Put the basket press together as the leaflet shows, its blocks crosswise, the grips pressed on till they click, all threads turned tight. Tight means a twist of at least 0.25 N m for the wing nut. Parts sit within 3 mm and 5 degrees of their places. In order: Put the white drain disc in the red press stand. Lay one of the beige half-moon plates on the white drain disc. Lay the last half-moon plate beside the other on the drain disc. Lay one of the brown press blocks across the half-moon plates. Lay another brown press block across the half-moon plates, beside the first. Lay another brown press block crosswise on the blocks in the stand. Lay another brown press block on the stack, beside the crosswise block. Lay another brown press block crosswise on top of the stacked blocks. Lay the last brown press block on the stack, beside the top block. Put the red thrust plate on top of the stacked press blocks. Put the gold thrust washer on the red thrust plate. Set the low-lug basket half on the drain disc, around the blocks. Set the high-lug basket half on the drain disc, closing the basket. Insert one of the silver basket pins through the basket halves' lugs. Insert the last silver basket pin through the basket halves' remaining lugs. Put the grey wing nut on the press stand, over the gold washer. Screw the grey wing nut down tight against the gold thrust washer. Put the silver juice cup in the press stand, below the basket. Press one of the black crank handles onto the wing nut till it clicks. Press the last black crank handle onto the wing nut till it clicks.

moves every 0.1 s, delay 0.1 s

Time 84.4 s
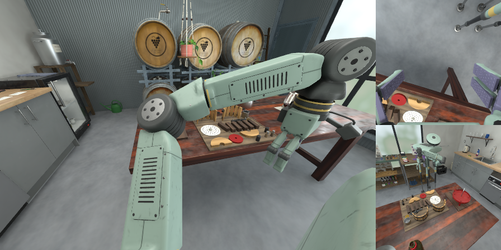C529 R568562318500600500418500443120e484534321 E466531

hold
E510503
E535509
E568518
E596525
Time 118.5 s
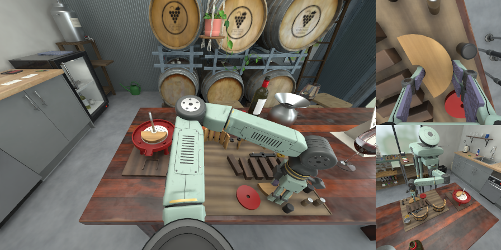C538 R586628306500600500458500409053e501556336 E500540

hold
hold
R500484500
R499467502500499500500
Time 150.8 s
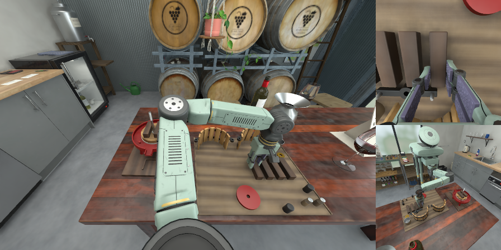C538 R578626338500600500400500499027e488555335 E500540

R480460503500494500500
R462464506500487500500
R449471509500483500500e452497487
R443476510499480501500e448502484
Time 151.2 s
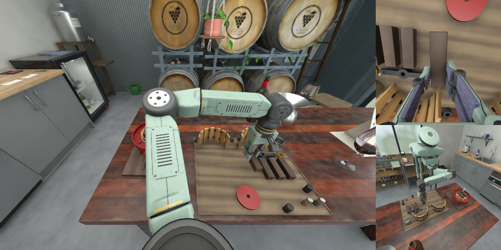C538 R567610339501600501401501487027e479548331 E500540

R441480510499479501500
R441481510499480501500
R440480510500480501500
R441480510500480501500
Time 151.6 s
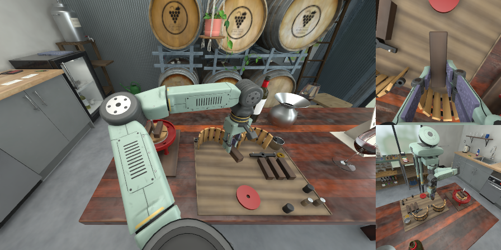C538 R543601343501600500409501459027e457547322 E500540

R441480510499479501500
R442480510499480500500
R442480510500480500500
R440480510500479501500
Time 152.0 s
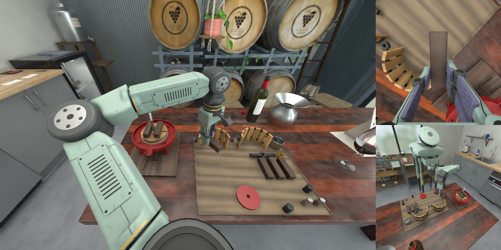C538 R518592347501600500425501434027e440545307 E500540

R441480510499479501500
R441480510499479501500
R441480510500480501500
R441480510500480501500
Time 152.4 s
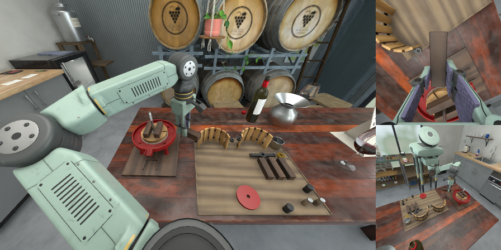C538 R493584351501600500449500414027e429543292 E500540

R441480510500480501500e490492473
R442481510500480500500e493491476
R441483510500479500500
R443488510500480501500
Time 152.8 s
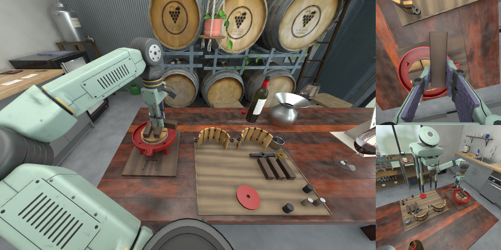C538 R468575355501600500476500403027e424540281 E500540

R456505508500485501500
R474521505500491501500
R486523503500495501500
R491516502501497501500
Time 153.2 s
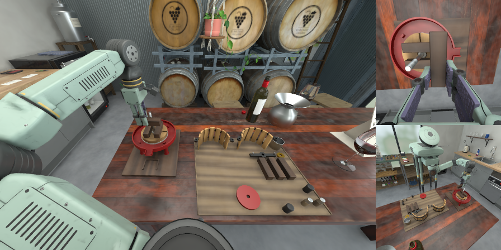C538 R451579358500600500495500400027e422542276 E500540

R495508501501498500500
hold
hold
hold
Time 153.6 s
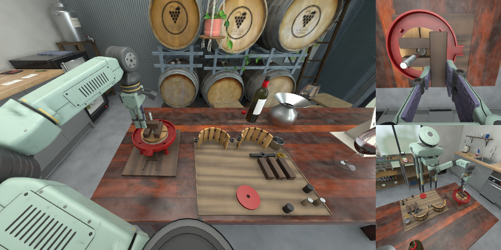C538 R449582358500600500498500400027e421544275 E500540

R501512510500499500500
R501523519
R501527518500499500500
R500521510
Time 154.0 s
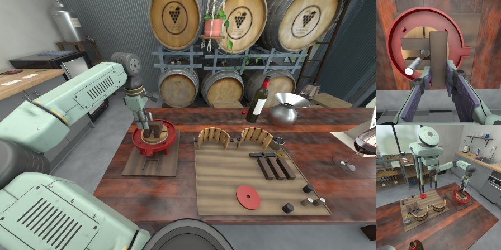C539 R450588363500600500499500400027e421546278 E500540

R500514503
R500509501
hold
hold
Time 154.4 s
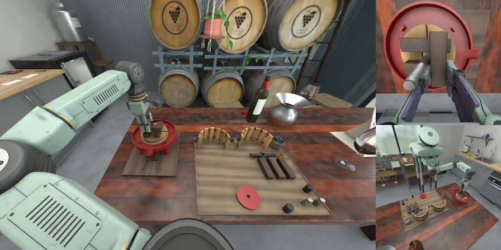C538 R450594365500600501499501400027e420549280 E500540

hold
hold
R500500500500500500510
R500500500500500500508
hold
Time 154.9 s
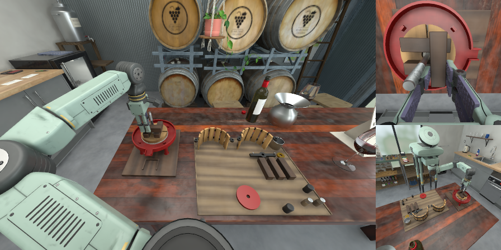C538 R450594365500600501499501400029e420549280 E500540

hold
R500498500
R500485500
R500470500
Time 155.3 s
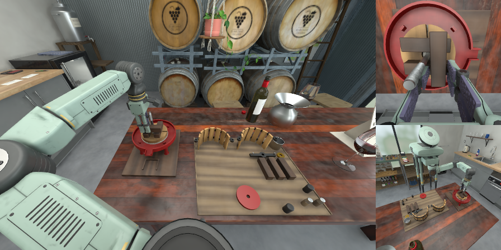C538 R450593365500600501499501400035e420549280 E500540

R500460500
R500457500499500500500
R501461500
R503469499
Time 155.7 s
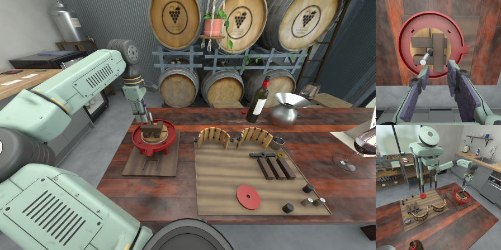C538 R450576365500600500499500400035e424542281 E500540

R513482496500496500500
R527492493500491500500
R538500490500487501500
R546504488500485500500
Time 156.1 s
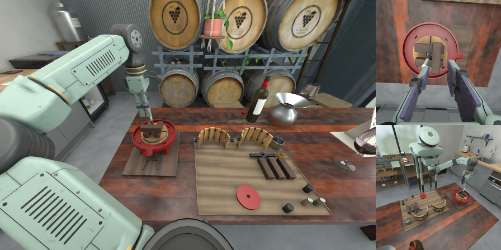C538 R457569363500600500508500400035e427537282 E500540

R553511486500483500500e504498506
R556517484499482499500e504502511
R556520484499482499500e504509517
R558520484500481499500e507508521
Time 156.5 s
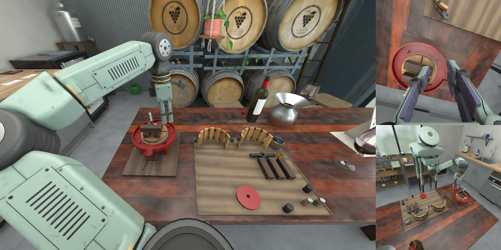C538 R480574356500600500532500405035e429535284 E500540

R559520484500481499500e510510526
R557519484499482499500e514506527
R557520484499481499500e517510532
R556520485500481500500e521507532
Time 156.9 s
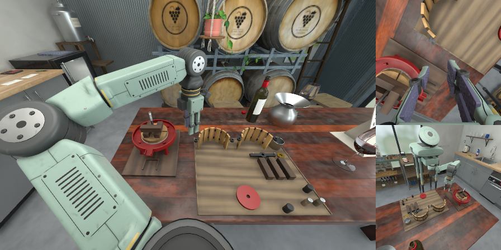C538 R504583350500600500557500418035e433538295 E500540

R559521484500481499500e525510535
R557520484500482499500e529506533
R556519485500482499500e533510535
R557520484500481500500e539509535
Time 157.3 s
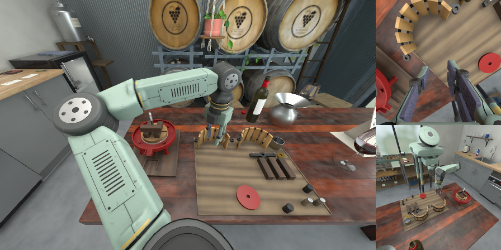C538 R529592343500600500577500436035e444541309 E500540

R558521485500481500500e543514536
R558520484500481499500e546510531
R557519484500481499500e548502524
R557519485500481499500e551508523
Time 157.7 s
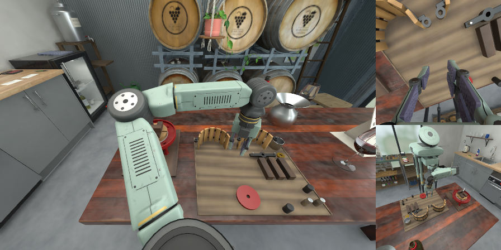C538 R554600337499600500592500460035e462545324 E500540

R556519485500481499500e552515522
R557520485500481499500e554511517
R551518486500483500500e550504510
R543515489501486500500
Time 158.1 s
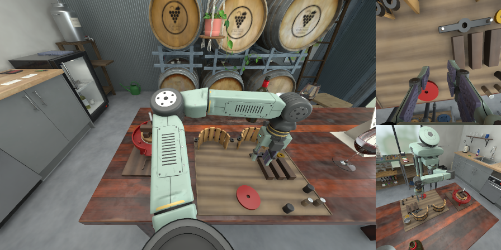C539 R578608330499600499599501486035e485549333 E500540

R530510493501490499500
R519506496500494499500
R509503498500497499500
hold
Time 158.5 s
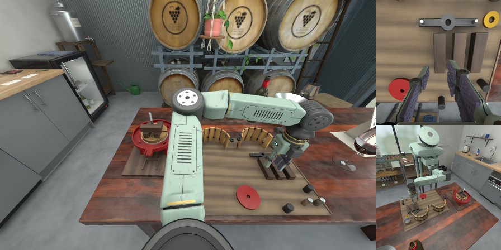C538 R589612327499600500600501499035e499549334 E500540

R500500501
hold
hold
hold
R500513501
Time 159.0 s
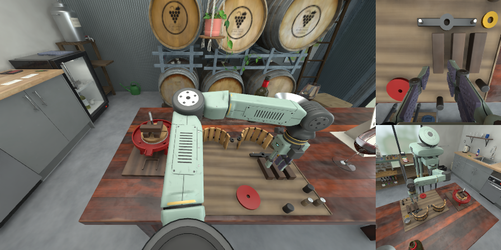C538 R590613327500600500600500500035e500549334 E500540

R500526502500501500500
R500529501
R500523500
R499517499
